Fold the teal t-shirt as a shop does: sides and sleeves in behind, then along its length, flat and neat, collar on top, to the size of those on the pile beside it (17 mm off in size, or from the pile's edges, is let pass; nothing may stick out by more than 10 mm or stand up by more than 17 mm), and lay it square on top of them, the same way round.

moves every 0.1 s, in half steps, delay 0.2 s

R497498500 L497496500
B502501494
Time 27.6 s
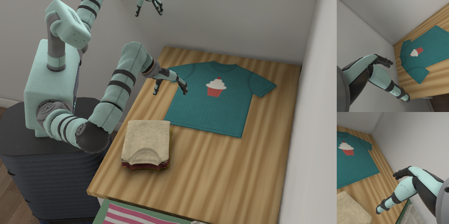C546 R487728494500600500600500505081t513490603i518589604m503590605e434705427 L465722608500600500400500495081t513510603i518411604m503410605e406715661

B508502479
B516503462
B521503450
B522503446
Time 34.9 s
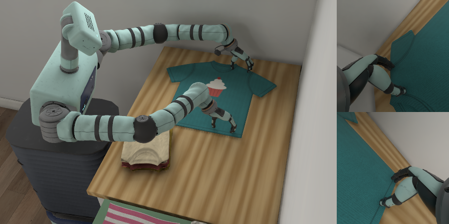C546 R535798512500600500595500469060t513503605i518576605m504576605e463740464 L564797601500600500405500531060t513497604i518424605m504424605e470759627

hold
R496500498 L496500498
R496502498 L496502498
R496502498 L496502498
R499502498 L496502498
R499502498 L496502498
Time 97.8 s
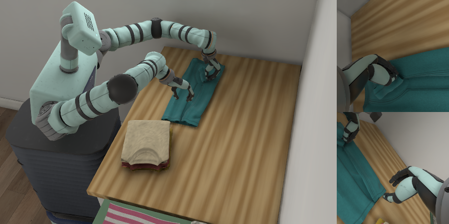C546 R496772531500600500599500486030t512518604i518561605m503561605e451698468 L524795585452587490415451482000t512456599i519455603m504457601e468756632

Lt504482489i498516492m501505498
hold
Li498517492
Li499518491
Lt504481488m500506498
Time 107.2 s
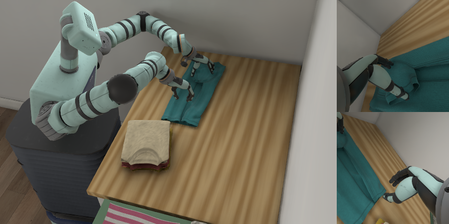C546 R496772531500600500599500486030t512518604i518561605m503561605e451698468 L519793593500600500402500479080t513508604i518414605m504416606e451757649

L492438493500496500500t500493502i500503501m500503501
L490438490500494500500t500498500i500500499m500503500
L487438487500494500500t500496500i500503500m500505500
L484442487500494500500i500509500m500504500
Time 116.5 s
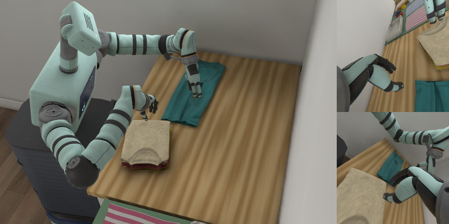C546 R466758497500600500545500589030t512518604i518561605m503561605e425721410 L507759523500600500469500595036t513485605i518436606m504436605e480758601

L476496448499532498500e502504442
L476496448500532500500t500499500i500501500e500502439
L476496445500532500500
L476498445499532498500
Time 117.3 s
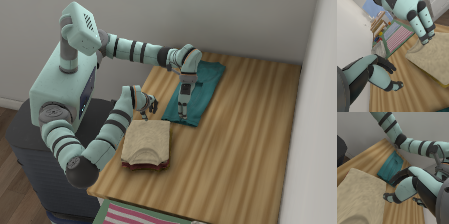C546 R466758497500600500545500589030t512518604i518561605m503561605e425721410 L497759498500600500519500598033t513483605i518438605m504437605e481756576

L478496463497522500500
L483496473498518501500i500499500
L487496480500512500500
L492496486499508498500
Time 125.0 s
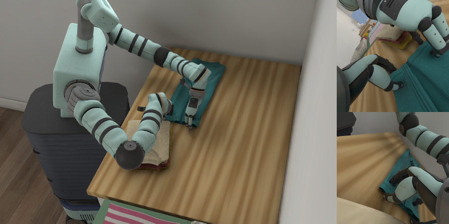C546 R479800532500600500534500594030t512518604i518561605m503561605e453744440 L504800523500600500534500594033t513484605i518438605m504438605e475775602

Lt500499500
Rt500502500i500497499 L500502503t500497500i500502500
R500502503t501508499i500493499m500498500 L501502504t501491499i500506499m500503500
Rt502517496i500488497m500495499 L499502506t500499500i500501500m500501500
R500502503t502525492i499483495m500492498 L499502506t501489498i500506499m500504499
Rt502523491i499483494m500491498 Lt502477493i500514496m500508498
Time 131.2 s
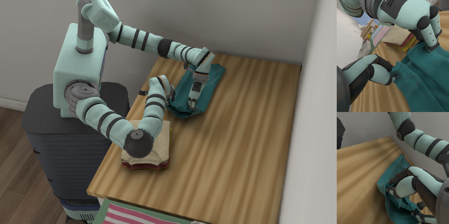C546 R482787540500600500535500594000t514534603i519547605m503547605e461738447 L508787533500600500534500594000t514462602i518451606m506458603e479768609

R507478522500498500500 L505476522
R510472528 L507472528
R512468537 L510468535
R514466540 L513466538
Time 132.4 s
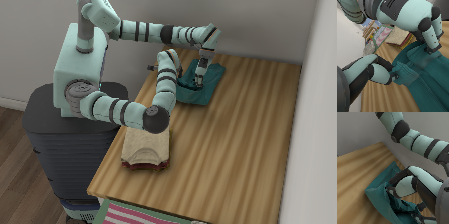C546 R491772561500600499534501594000t514534603i519547605m503547605e474731467 L516772553500600500534500594000t514462602i518451606m506458603e482759623

R519486549500502500500 L519486549
R519490549 L517488547500502500500e500494513
R517496547 L516494546
R516500546502502499500 L516502546503502500500
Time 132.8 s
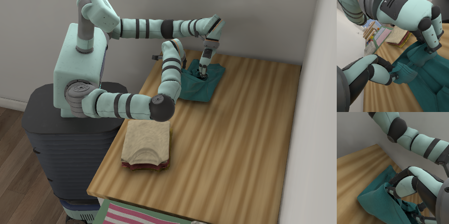C546 R495769573499600499535501594000t514534603i519547605m503547605e479729478 L521769564500600500535500594000t514462602i518451606m506458603e482755629

R516508546 L516508546
R516514546 L517514543503500498500
R516518546 L517518543505500496500
R516522546502502499500 L516522546506502498500
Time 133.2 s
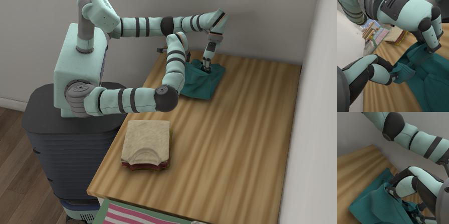C546 R500770583499600500536501593000t514534603i519547605m503547605e482730489 L525770574500600500536500593000t514462602i518451606m506458603e482755633

R517524543 L515524544504502499500
R517524543 L515524542504500499500
R514524543 L514522540504500499500
R512524541500502497500 L514522540505502496500
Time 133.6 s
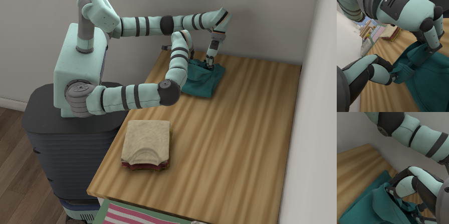C546 R504775594499600500536501593000t514534603i519547605m503547605e483734500 L529775585501600503537497593000t514462602i518451606m506458603e481756636

R515524542 L514524540505502496500
R514524540502502499500 L513524538504502499500
R513524536 L512524534504502499500
R511522530 L511522530
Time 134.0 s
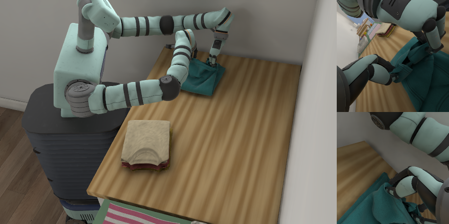C546 R508781604500600499537501593001t514534603i519547605m503547605e483738511 L533781594503600506538493592000t514462602i518451606m506458603e480757639

R509518524 L509518524503500498500
R505514519 L505514519
R503510513500502500500 L502508512503500498500
R502506509 L501504507
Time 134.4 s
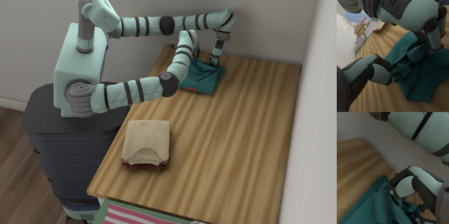C546 R511787611499600500538500593001t514534603i519547605m503547605e481742519 L536787601503600508539491592000t514462602i518451606m506458603e479758639

L498500504
L497498500
hold
R499496498
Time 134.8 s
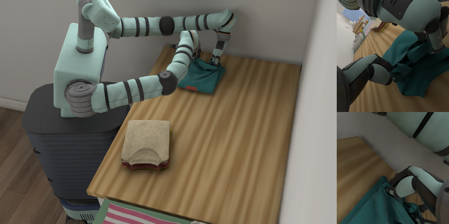C546 R512789614499600500539501592001t514534603i519547605m503547605e480743523 L537789604504599509539490592000t514462602i518451606m506458603e479759640

hold
hold
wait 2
R496496495 L495496497
R497496493 L496494495
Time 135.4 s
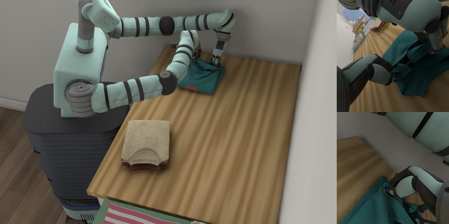C546 R512789614499600500539501592001t514534603i519547605m503547605e480743523 L537789604504599509539490592000t514462602i518451606m506458603e479759639

hold
L496496498
hold
L496496498
R497500500502500499500 L497500500
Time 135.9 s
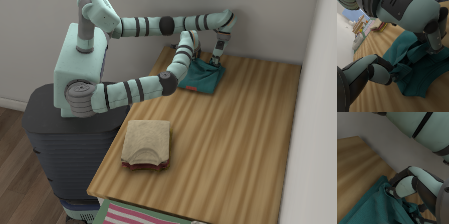C546 R512789613499600500539501592001t514534603i519547605m503547605e480743522 L537789603504599509539490592000t514462602i518451606m506458603e479759639

R500504503503500498500 L498506501504500499500
R501508504505500496500 L498510504
R501512504505500496500 L499512506504500499500
R500512503503500498500 L499510506506500498500
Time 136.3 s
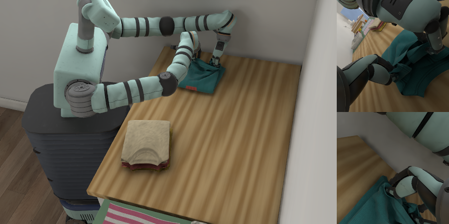C546 R512790614500600501539499592001t514534603i519547605m503547605e480744522 L537790604504599511539488591000t514462602i518451606m506458603e479759639

R500508503504500499500 L500506503506500498500
R497504502504500499500t503529485i497478489 L498504501t503474485i498525488
R497500500t501518492i498486494m501494497 L497502500503500498500t501486493i498516493m498503498
R497500500503500498500t499500499i499499498m501501499 L496500501505500496500t500503500i499503498m498495501
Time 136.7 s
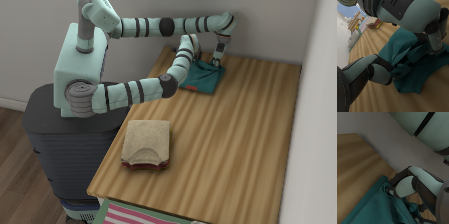C546 R513793615502600504539496592000t514534603i519547605m503547605e480747522 L538793605505599514538485591000t514462602i518451606m506458603e479760639

R498498501t499493501i499504499m501504500 L497498502506500498500t499511502i500498499m498491502
R500498503504500499500t499492501m501504500 L500498503504500499500t500511502m499491502
R499498506504500499500t499491501i500506500m500505500 L499498506503500498500t499512502i501495500m499491502
R501500507503500498500t499495501i500504501 L499498508505500496500t500506501m500496501
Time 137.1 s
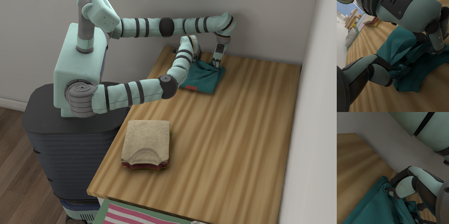C546 R513794616503600506539493592007t513530604i518550605m503550605e480748522 L538794606507598517538481590004t513468604i517451605m504452604e479760639

R503498510503500498500t500498500m500502500 L502496512506500498500t500502500m500498500
R504496512504500499500 L502496512504500499500
R502496512504500499500i500499500 L502496512503500498500
R502496512503500498500 L503496513503500498500
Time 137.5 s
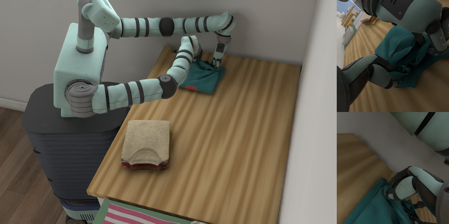C546 R514794619504600509538490592017t512525604i518554606m504554605e479749524 L539794608508597521538478590016t513475605i518446605m503446605e479760640

R503496510503500498500 L502494512504500499500
R502494509503500498500 L502492509506500498500
R501492507504500499500 L502490509506500498500
R499490506 L499490506
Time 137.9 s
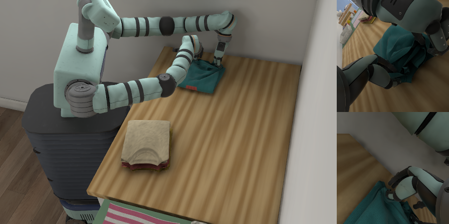C546 R515794622505599511538488592017t513525604i518553606m504554605e478750526 L540794611509597523538475589016t513475604i518446605m503446605e479759640

R498492501502500499500 L497494502502500499500
L496496498
hold
hold
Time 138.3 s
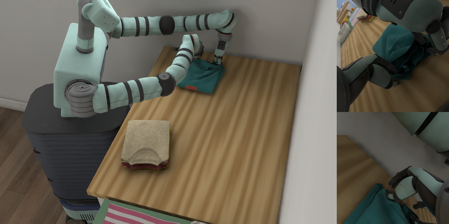C546 R516793623506599513538486591016t513525604i518553605m504554605e478750528 L541793613510596525538472588016t513475604i518446605m503446605e479758640

hold
Ri500501500 L497494500
R497490500 L496488501
R498480501500502500500 L497480502t500501500m500499500
R498470501 L498470504
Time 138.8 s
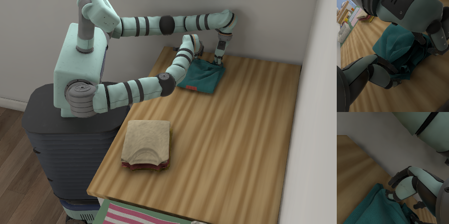C546 R516793623506599513538486591017t513525604i518554605m504554605e478750528 L541793613510596525538473588016t513475604i518446605m503446605e479758640

R498462501t500499501i500501500m500501501 L497460502t500502500i500498500m500499500
R496452498 L496452501499500498500m500499500
R492448493t500498500i500502500m500502500e503468498 L495446497497500500500t500502500i500498500m500498500
R492444486498500501500 L493444491496500501500
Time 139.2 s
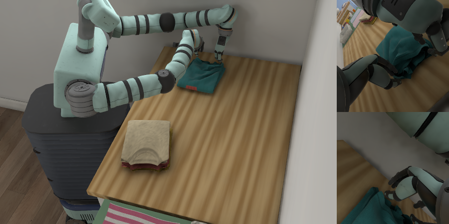C546 R516786624506599513539486591018t513524605i518555606m504555605e478747529 L541786614511596525538473589018t513476604i518445605m503445605e480754640

R489444480497500502500 L490446488494500502500t500502500i500498500m500498500
R488452476496500501500t500498500i500502500m500502500 L489450486493500503500t500502500
R487458474496500501500t500497500i500502500m500502500 L489456483493500503500t500502500i500498500m500498500
R486464473497500502500i500502500m500502500 L489464480493500503500t500502500
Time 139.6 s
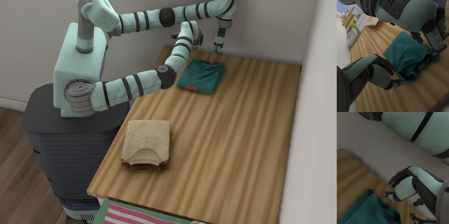C546 R515775621505599511539488591021t512523604i518556606m504556605e479739526 L540775612510597521538476590022t513478604i518443605m503443605e481748641

R485468468497500502500t500498500i500502500m500502500 L488468479493500503500t500502500i500498500m500498500
R481470464494500502500t500498500 L486470476493498503500
R480472459494498502500t500498500i500502500m500502500 L486472473494498502500t500502500i500498500m500498500
R479474458494498502500 L483474470494500502500
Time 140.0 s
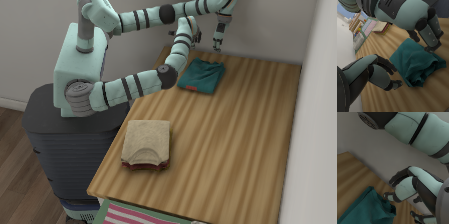C546 R512768615504600508539491592026t512520604i518559606m504559605e480734520 L538768608507599516538483591026t512480604i518441605m503441605e481743640

R478476453494498502500t500498500m500502500 L484478467493500503500t500502500
R477482455495500504500i500501500m500501500 L485482468493498503500i500499500m500499500
R479486458495500504500m500501500 L485486468494498502500e506508485
R483490463494498502500 L486490473494500502500
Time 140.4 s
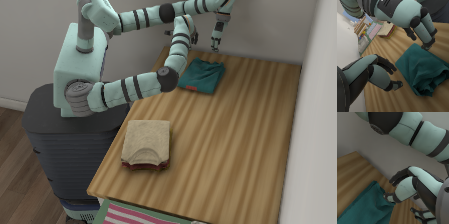C546 R508763605502600504538495592030t512518604i518561606m504561605e482729512 L536763601505599511538488592030t512482604i518440605m503439605e481742640

R485494468 L488492479
R487494477497500502500 L490494485497500502500
R491496482 L493496488
hold
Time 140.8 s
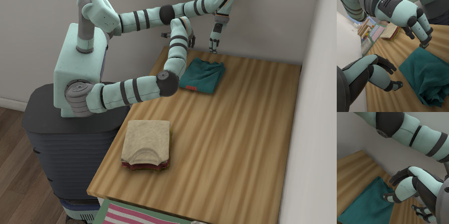C546 R505762598501600501538499592031t512518604i518561606m504561605e482727504 L533762596503600507538492592031t512482604i518439605m503439605e482743638

hold
L496496498
R496496498
hold
R498496497 L496498498
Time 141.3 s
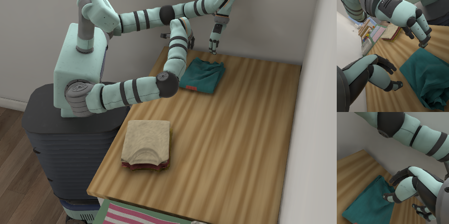C546 R504762596500600500538500592031t512518604i518561606m504562605e482727502 L533761594502600507538493592031t512482604i518439605m503439605e482743638

R497498493 L495500491
R494502489502498499500t501498500i500502500m500501500 L491502482499498498500t501502500i500498500m500498500
R489506483503498498500 L486506473
R487508477504500499500t500498500i500502500m500502500 L484508467502500499500t500503500i500498500m500498500
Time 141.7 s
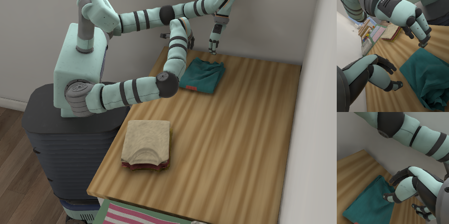C546 R504762595500600500538500592031t512518604i518561606m504562605e482727502 L533762594502600507538493592031t512482604i518439605m503439605e482744638

R484514474504500499500t500498500i500502500m500502500 L483514460i500498500m500498500
R484518474506500498500t500498500m500502500 L482518458t500503500i500498500m500498500
R484520474506500498500t500497500i500502500m500503500 L483520460i500498500m500498500
R486522476504498499500 L483522463t500502500i500498500m500498500
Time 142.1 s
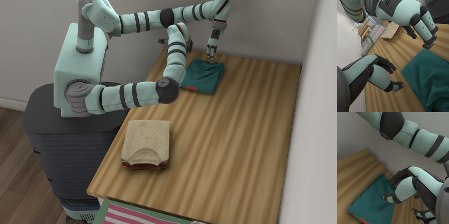C546 R501765591501600503537496593036t513515604i518564606m504563605e482729496 L530765587503600507537492593036t513485604i518437605m503436605e482747636

R488526479504498499500t500498500i500502500m500502500 L484524467t500502500i500498500m500498500
R488526482504500499500t500498500i500502500 L486526470
R489526483503500498500m500501500e497518477 L487528474502500499500
R490528485 L487528477
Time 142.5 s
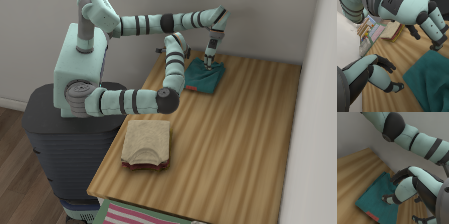C546 R499770586503600508537492593041t513513604i518566606m503566605e482734488 L527770579503600507537492593040t513487604i518434605m503434605e482752634

R489532486502500499500 L489532480
R490534488504500499500 L491534482
R491538489 L490538485
R491542492502500499500 L492540486
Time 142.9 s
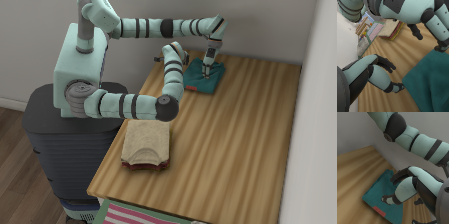C546 R497777583504599510537489592043t512512604i518567606m503567605e481738484 L525778573504600508537491593042t513488604i518434605m503433605e481758632

R493542495502500499500 L493542491502500499500e492536486
R495542497 L495542494
R496540498 L496538498
R499534498 L497532500
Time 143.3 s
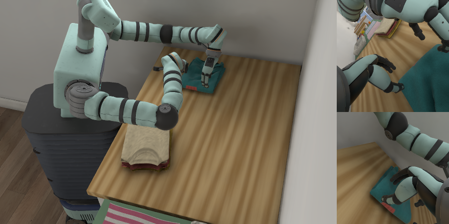C546 R496787581505599512537487592043t512512604i518567606m503567605e480746481 L524787570504600508537491592042t513488604i518434605m503433605e480765630

R499526498 L498526501
R497522500 L497522500
R497516500 L497514500
R497510500 L497508500
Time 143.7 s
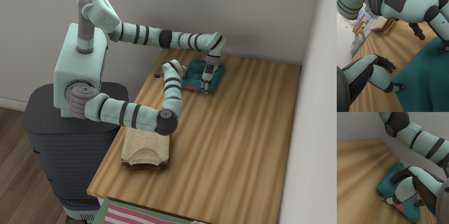C546 R496795581505599512536487592043t512512604i518567606m503567605e480752481 L524796570504600509537491592042t513488604i518434605m503433605e478770629

L497504500
hold
hold
hold
